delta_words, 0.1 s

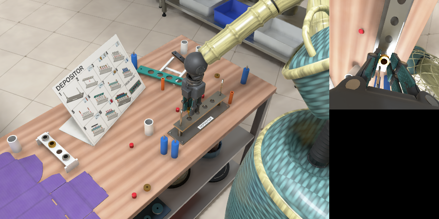R 123 972 947, 0 100 0, 71 1 -71, 26. Base. Camera 1106, 1 72 69, 100 -2 0

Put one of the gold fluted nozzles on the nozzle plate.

R down 4 tipaway 0 close 26 B500500500
